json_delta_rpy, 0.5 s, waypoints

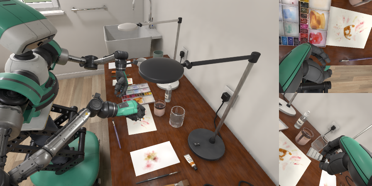R 534 -231 126, 44 -1 -90, 88 22 42, 15, tips 15 31 125, 23 62 125, 6 60 125, -10 42 59, -22 40 54. L 458 -23 108, -56 -71 -43, -42 -20 88, 17, tips 15 -30 124, 24 -63 126, 7 -63 125, -10 -40 66, -21 -39 59. Camera 456 -689 654, 15 76 -64, 98 -21 -3

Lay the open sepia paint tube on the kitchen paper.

{"right": {"position": {"x": 33.9, "y": -120.5, "z": -37.0}, "rotation": {"roll": -3.4, "pitch": 18.8, "yaw": -4.6}, "grip": 0.00, "thumb": {"thumb_x": -0.2, "thumb_y": 7.0, "thumb_z": -1.6}, "index": {"index_x": 0.4, "index_y": -2.0, "index_z": -0.5}, "middle": {"middle_x": -0.2, "middle_y": -3.7, "middle_z": -1.5}, "ring": {"ring_x": -0.1, "ring_y": -0.6, "ring_z": 0.5}, "little": {"little_x": 0.4, "little_y": -0.5, "little_z": 0.4}}, "left": {"position": {"x": -19.7, "y": -99.8, "z": -44.8}, "rotation": {"roll": 26.1, "pitch": -22.6, "yaw": -22.8}, "index": {"index_x": 0.0, "index_y": -0.6, "index_z": 0.0}, "middle": {"middle_x": 0.0, "middle_y": -0.5, "middle_z": 0.0}, "ring": {"ring_x": -0.1, "ring_y": -0.3, "ring_z": -0.6}, "little": {"little_x": 0.2, "little_y": 0.0, "little_z": 0.0}}}
